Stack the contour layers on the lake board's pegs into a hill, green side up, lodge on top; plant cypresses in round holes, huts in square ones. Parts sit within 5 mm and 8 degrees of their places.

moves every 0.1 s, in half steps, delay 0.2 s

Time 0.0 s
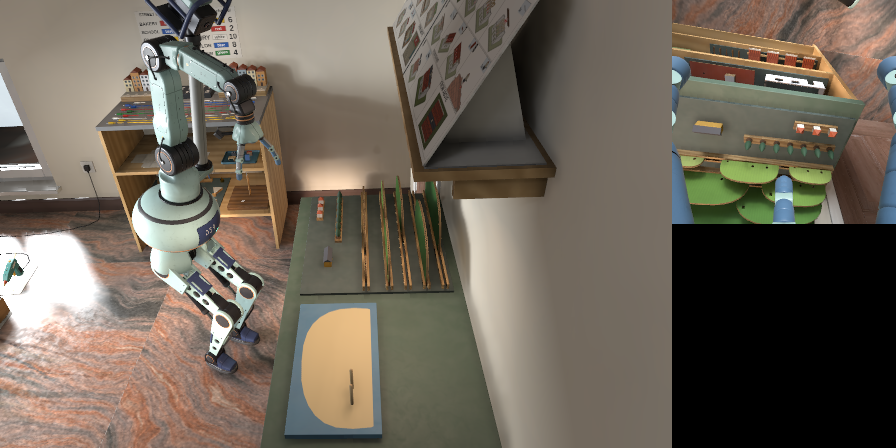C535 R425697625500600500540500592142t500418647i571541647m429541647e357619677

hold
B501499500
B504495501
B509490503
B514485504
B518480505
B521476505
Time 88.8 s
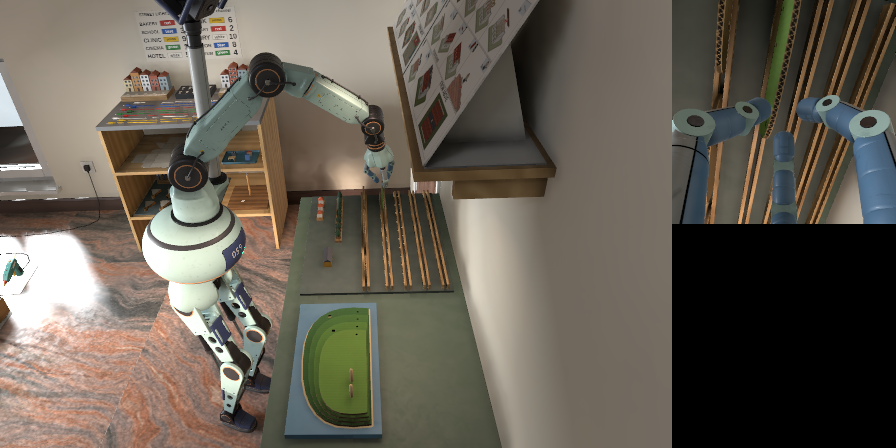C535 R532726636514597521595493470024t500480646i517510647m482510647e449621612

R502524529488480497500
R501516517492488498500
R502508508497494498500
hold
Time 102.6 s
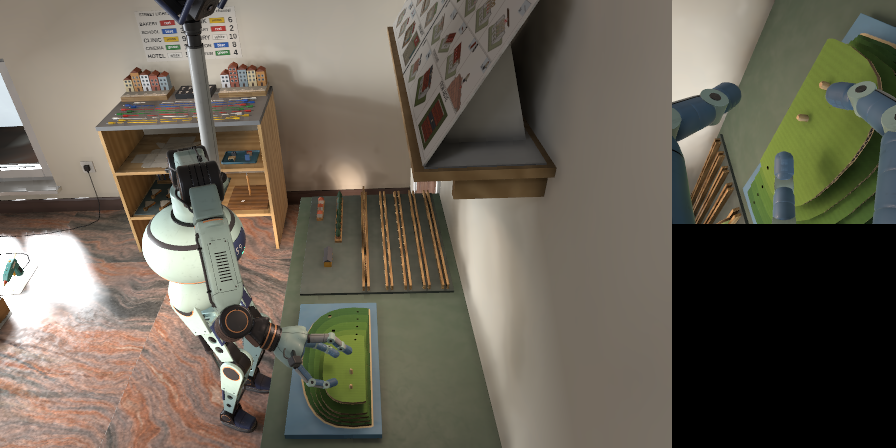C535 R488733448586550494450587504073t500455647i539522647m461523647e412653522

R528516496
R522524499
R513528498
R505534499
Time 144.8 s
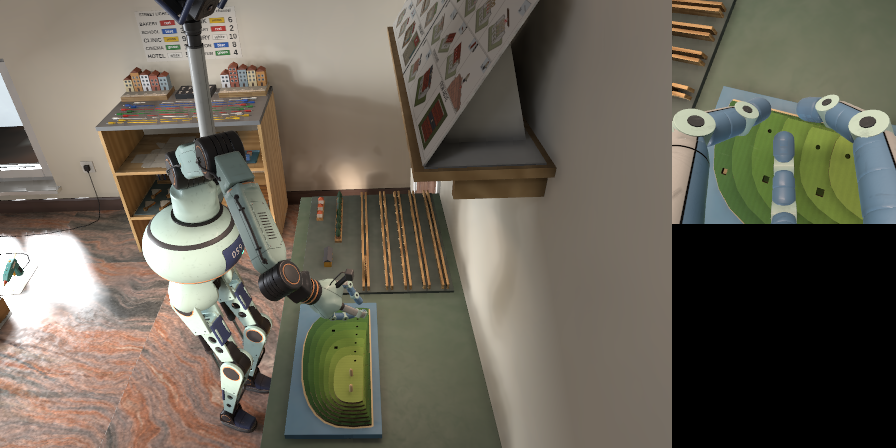C535 R501731488566569530487549414024t500480647i517510647m482510646e425640534

R511504553481468505500
R511504553481468505500
R511504553482470503500
R512502551480470502500
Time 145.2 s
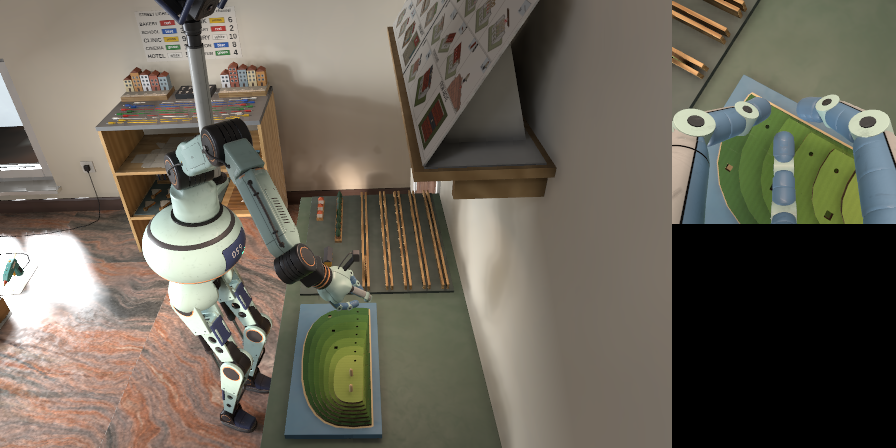C535 R503732500556576533508535406024t500480647i517510647m482510646e429635541

R512504554480470502500
R511504553480470502500
R511504553479468504500
R511504553480470502500
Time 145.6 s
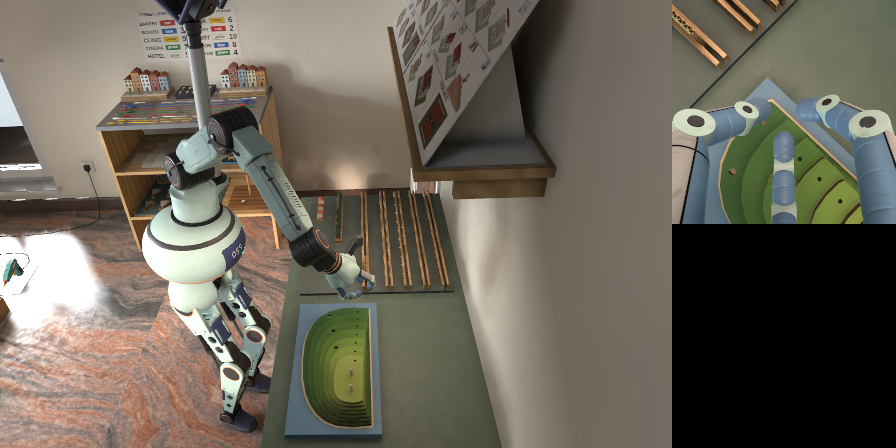C535 R506733512547582533529521407024t500480647i517510647m482510646e433631547

R510506554482470503500
R511504553482468503500
R509506552480468502500
R509506552480470502500
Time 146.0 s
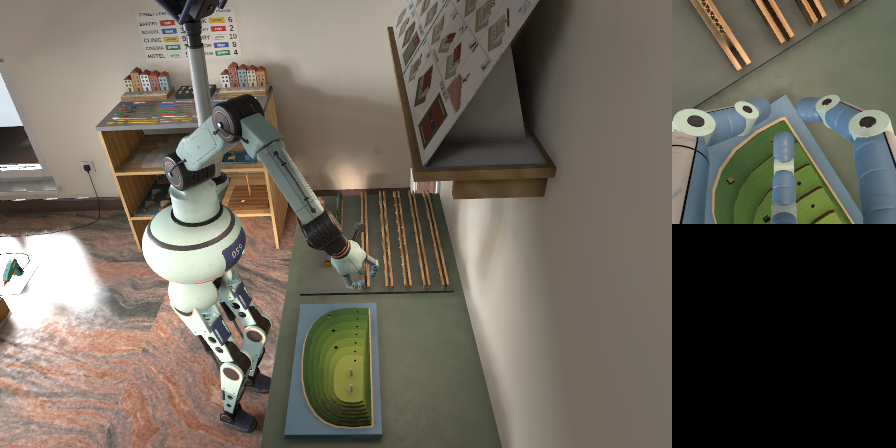C535 R508734524538588530550508414024t500480647i517510647m482510646e436626555

R509506552480470502500
R508506549481470500500
R508506549481470500500
R508508549480468502500
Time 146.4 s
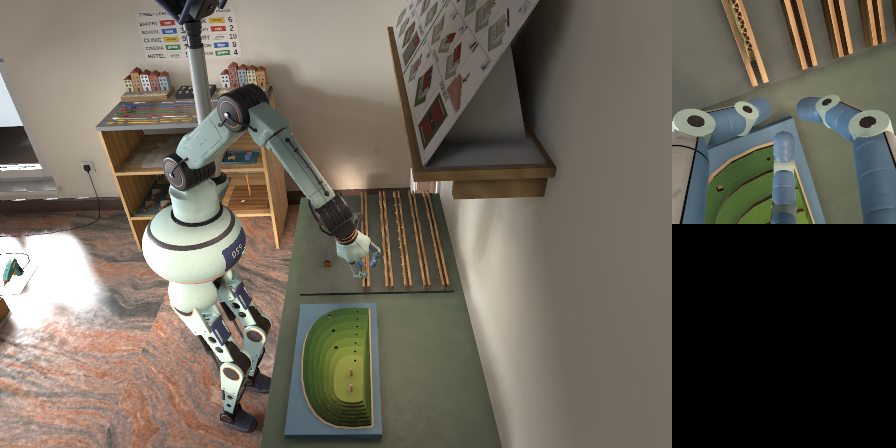C535 R510736535530592524569496428024t500480647i517510647m482510646e438623563

R506510548480468502500
R508510546481470500500
R507512544481470500500
R506512541481470500500
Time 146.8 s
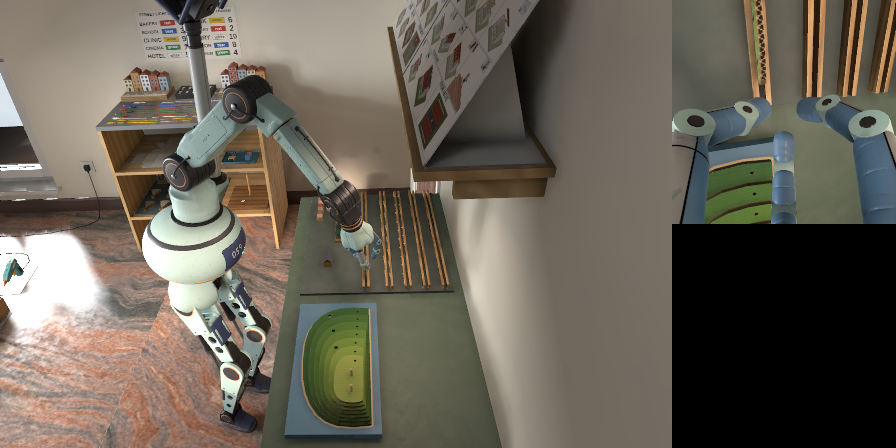C535 R511737545524596517584488447024t500480647i517510647m482510646e440620570

R505514538481468500500
R503516534482468499500
R502518529482472499500
R502516524484474500500
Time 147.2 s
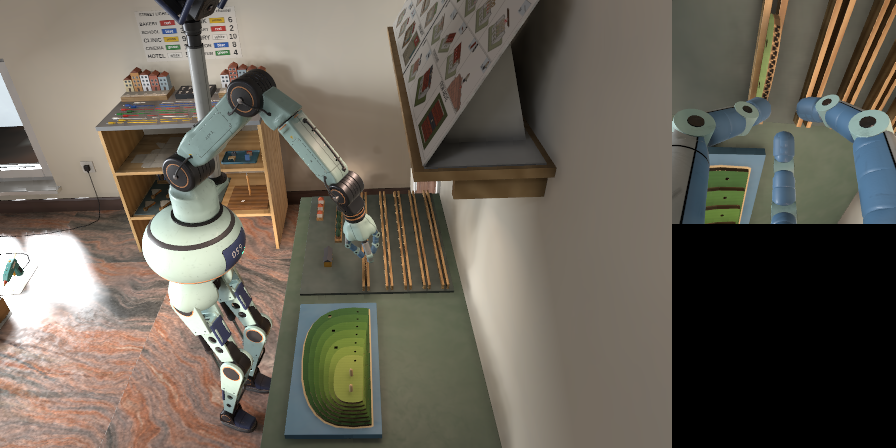C535 R513740554521597508594482471024t500480647i517510647m482510646e442619577

R501514517488480500500
R502510508491486499500
hold
R499502502
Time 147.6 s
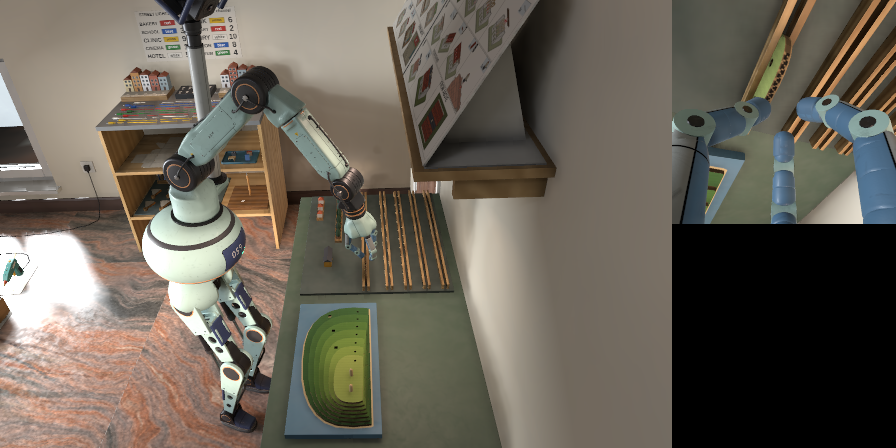C535 R513744560521598500598479494024t500480647i517510647m482510646e444619582

hold
R500500500
hold
R497508498
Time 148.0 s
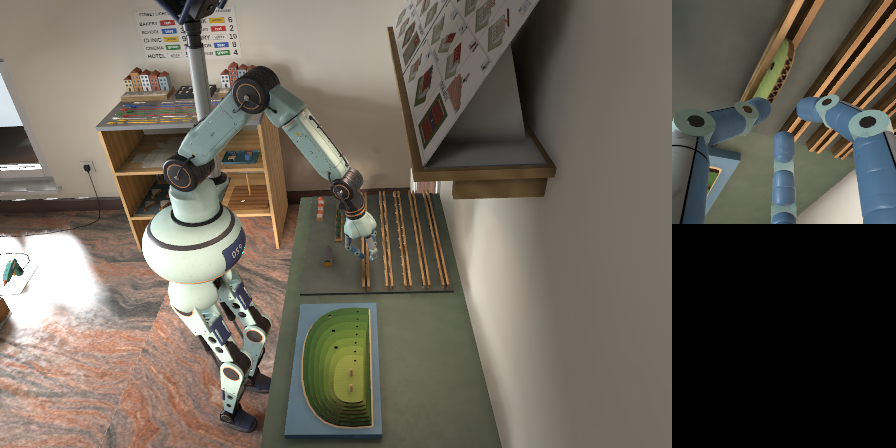C535 R513745560521598499598479496024t500480647i517510647m482510646e445619582

R492516498
R491524499
R494530499
R497528501
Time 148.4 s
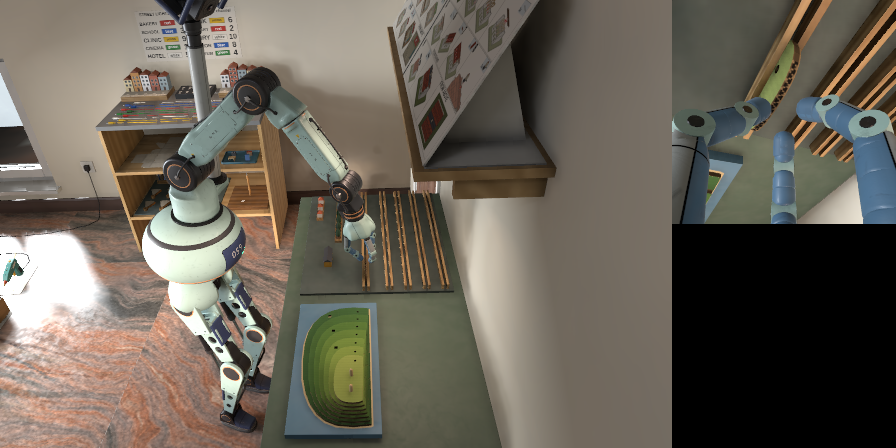C535 R512747560521598499598479496024t500480647i517510647m482510646e445620581

R500518500
R500510500
hold
hold
